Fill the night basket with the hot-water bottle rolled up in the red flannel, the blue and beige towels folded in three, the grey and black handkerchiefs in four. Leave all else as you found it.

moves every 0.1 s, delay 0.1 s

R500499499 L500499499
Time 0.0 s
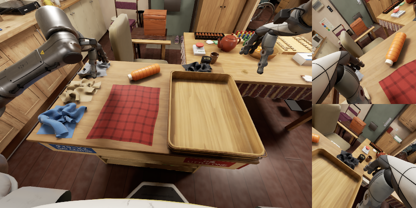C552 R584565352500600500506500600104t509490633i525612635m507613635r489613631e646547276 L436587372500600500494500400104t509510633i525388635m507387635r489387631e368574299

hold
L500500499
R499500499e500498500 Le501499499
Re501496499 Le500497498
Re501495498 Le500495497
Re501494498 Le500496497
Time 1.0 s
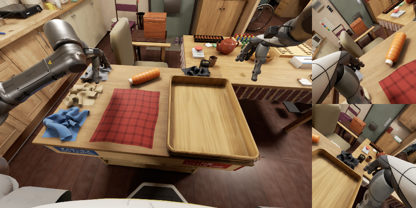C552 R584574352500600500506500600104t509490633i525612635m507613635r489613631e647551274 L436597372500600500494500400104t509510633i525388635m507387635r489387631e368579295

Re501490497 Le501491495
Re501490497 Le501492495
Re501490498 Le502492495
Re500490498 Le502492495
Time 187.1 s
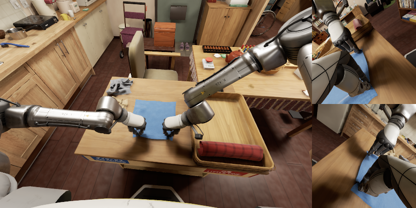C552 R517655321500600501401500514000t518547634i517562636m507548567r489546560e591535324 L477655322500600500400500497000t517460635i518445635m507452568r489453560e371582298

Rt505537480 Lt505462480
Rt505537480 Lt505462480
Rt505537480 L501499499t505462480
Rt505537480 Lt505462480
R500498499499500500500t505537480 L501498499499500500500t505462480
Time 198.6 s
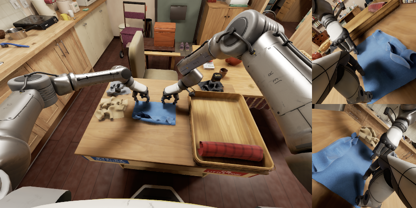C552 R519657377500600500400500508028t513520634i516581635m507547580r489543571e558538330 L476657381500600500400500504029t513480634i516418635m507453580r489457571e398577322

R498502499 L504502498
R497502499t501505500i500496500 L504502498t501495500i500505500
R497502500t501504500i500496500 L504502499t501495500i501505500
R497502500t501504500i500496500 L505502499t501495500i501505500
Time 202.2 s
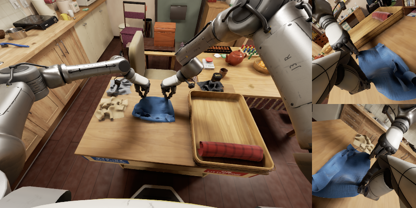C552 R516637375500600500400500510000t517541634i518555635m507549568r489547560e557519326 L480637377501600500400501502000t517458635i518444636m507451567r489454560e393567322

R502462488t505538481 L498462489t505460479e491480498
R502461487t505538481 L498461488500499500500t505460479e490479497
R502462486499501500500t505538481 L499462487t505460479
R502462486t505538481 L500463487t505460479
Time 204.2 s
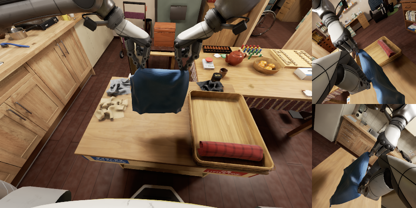C552 R524570350500600500401500512000t517541634i518555635m507549568r489547560e570465287 L485571352501600500400501499000t517458635i518444636m507451567r489454560e382529314

Rt505538481 Lt505460479
Rt505538480 Lt505460479
Rt505538480 Lt505460479
Rt505538480 Lt505460479
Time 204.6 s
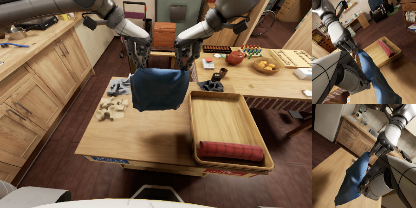C552 R524571349500600500401500512000t517541634i518555635m507549568r489547560e570465287 L485570352501600500400501499000t517458635i518444636m507451567r489454560e382529314

Rt505538480 Lt505460479
Rt505538480 Lt505460479
Rt505538480 Lt505460479
Rt505538480 Lt505460479
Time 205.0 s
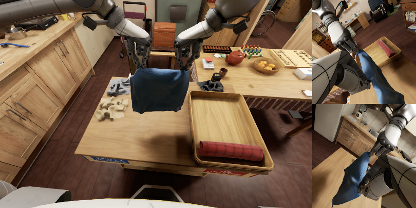C552 R524571349500600500401500512000t517541634i518555635m507549568r489547560e570465287 L485570352501600500400501499000t517458635i518444636m507451567r489454560e382529314

Rt505538480 Lt505460479
Rt505538480 Lt505460479
Rt505538480 Lt505460479
Rt505538480 Lt505460479
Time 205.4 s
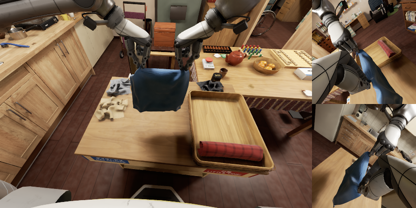C552 R524571349500600500401500512000t517541634i518555635m507549568r489547560e570465287 L485570352501600500400501499000t517458635i518444636m507451567r489454560e382529314

Rt505538480 Lt505460479
Rt505538480 Lt505460479
Rt505538480 Lt505460479
Rt505538480 Lt505460479
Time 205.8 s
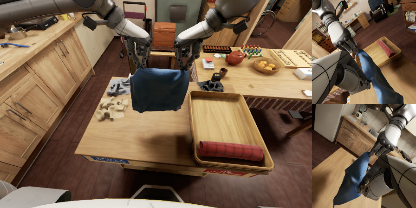C552 R524571349500600500401500512000t517541634i518555635m507549568r489547560e570465287 L485570352501600500400501499000t517458635i518444636m507451567r489454560e382529314

Rt505538480 Lt505460479
Rt505538480 Lt505460479
Rt505538480 Lt505460479
Rt505538480 Lt505460479
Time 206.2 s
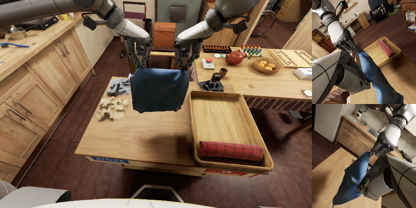C552 R524571349500600500401500512000t517541634i518555635m507549568r489547560e570465287 L485570352501600500400501499000t517458635i518444636m507451567r489454560e382529314

Rt505538480 Lt505460479
Rt505538480 Lt505460479
Rt505538480 Lt505460479
Rt505538480 Lt505460479
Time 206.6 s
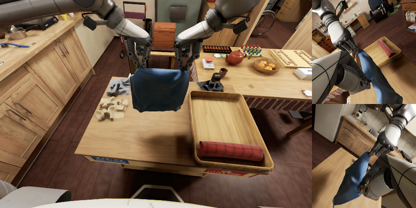C552 R524571349500600500401500512000t517541634i518555635m507549568r489547560e570465287 L485570352501600500400501499000t517458635i518444636m507451567r489454560e382529314

Rt505538480 Lt505460479
Rt505538480 Lt505460479
Rt505538480 Lt505460479
Rt505538480 Lt505460479
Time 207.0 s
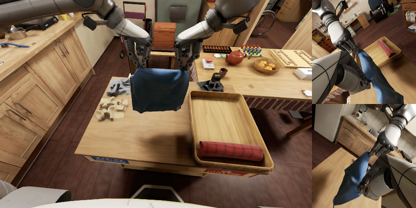C552 R524571349500600500401500512000t517541634i518555635m507549568r489547560e570465287 L485570352501600500400501499000t517458635i518444636m507451567r489454560e382529314

Rt505538480 Lt505460479
Rt505538480 Lt505460479
Rt505538480 Lt505460479
Rt505538480 Lt505460479
Rt505538480 Lt505460479
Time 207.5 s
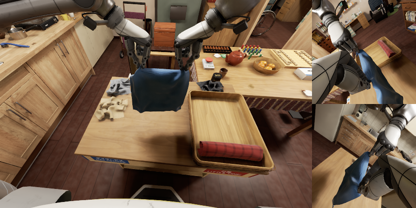C552 R524571349500600500401500512000t517541634i518555635m507549568r489547560e570465287 L485570352501600500400501499000t517458635i518444636m507451567r489454560e382529314

Rt505538480 Lt505460479
Rt505538480 Lt505460479
Rt505538480 Lt505460479
Rt505538480 Lt505460479 B500498500
Rt505538480 Lt505460479 B500490500
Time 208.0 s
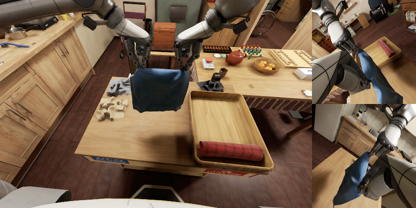C552 R524571349500600500401500512000t517541634i518555635m507549568r489547560e570465287 L485570352501600500400501499000t517458635i518444636m507451567r489454560e383529314

Rt505538480 Lt505460479 B500479500
Rt505538480 Lt505460479 B500468500
Rt505538480 Lt505460479 B500459500
Rt505538480 Lt505460479 B500451500
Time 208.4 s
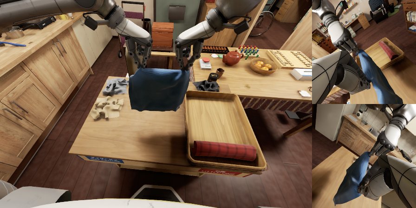C552 R525571349500600500401500512000t517541634i518555635m507549568r489547560e572466287 L486570352501600500400501499000t517458635i518444636m507451567r489454560e384529314

Rt505538480 Lt505460479 B500444500
Rt505538480 Lt505460479 B500438500
Rt505538480 Lt505460479 B500435500
Rt505538480 Lt505460479 B500433500
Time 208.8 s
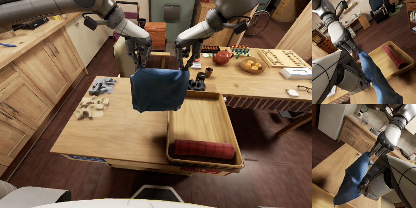C552 R525571349500600500401500512000t517541634i518555635m507549568r489547560e571465287 L485571352501600500400501499000t517458635i518444636m507451567r489454560e383529314

Rt505538480 Lt505460479 B500434499
Rt505538480 Lt505460479 B500435499
Rt505538480 Lt505460479 B500439500
Rt505538480 Lt505460479 B500445500
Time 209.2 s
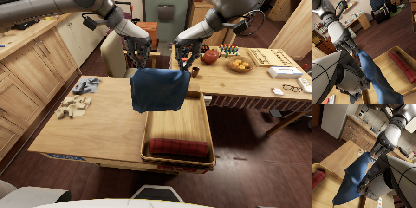C552 R524571349500600500401500512000t517541634i518555635m507549568r489547560e569465287 L485570352501600500400501499000t517458635i518444636m507451567r489454560e382529314

Rt505538480 Lt505460479 B500453500
Rt505538480 Lt505460479 B500461500
Rt505538480 Lt505460479 B500471500
Rt505538480 Lt505460479 B500481500
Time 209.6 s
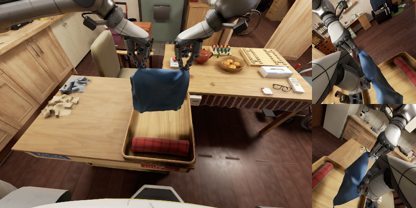C552 R524571350499600500401499512000t517541634i518555635m507549568r489547560e569465287 L485570352500600500400500499000t517458635i518444636m507451567r489454560e381529314

Rt505538480 Lt505460479 B500491500
Rt505538480 Lt505460479
Rt505538480 Lt505460479
Rt505538480 Lt505460479
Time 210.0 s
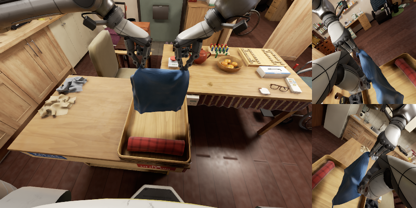C552 R524571349500600500401500512000t517541634i518555635m507549568r489547560e570465287 L485570352501600500400501499000t517458635i518444636m507451567r489454560e383529314

Rt505538480 Lt505460479
Rt505538480 Lt505460479
Rt505538480 Lt505460479
Rt505538480 Lt505460479
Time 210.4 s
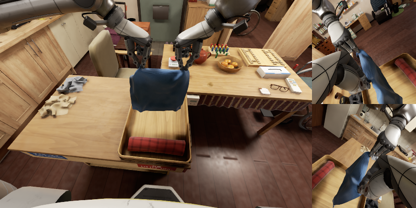C552 R524571349500600500401500512000t517541634i518555635m507549568r489547560e570465287 L485570352501600500400501499000t517458635i518444636m507451567r489454560e382529314

Rt505538480 Lt505460479
Rt505538480 Lt505460479
Rt505538480 Lt505460479
Rt505538480 Lt505460479
